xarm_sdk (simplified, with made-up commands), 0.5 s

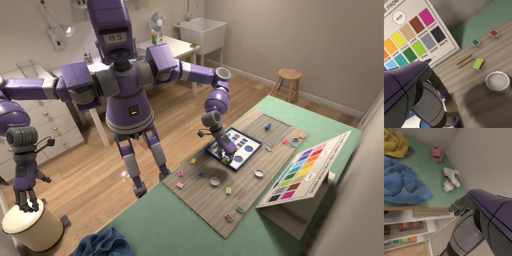R 312 -451 187, 0 0 -100, 91 -43 0, 96, tips 15 -12 123, 21 106 124, 4 106 125, -13 107 122. L 468 287 70, 1 -1 -100, -95 -31 0, 15, tips 15 -26 124, 15 -66 126, 7 -44 64, -11 -42 57. Base. Camera 967 -173 854, -66 37 -65, 51 86 -3
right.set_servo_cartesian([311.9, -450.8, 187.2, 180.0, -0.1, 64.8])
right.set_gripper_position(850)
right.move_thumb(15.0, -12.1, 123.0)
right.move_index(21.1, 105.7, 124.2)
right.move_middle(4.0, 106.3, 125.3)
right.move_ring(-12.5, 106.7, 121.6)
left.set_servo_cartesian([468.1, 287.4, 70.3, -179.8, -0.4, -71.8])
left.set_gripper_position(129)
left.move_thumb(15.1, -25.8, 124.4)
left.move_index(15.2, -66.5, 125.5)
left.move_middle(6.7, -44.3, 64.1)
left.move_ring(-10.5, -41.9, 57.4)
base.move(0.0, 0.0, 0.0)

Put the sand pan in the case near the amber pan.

right.set_servo_cartesian([311.8, -450.9, 187.5, 179.9, -0.1, 64.8])
right.move_thumb(14.9, -12.0, 123.1)
right.move_index(21.1, 105.6, 124.2)
right.move_ring(-12.6, 106.7, 121.6)
left.set_servo_cartesian([415.4, 371.8, 56.9, -179.9, 0.0, -74.1])
left.set_gripper_position(0)
left.move_thumb(15.8, -33.4, 123.0)
left.move_index(16.1, -59.5, 124.0)
left.move_middle(6.7, -44.4, 63.9)
left.move_ring(-10.6, -41.9, 57.3)
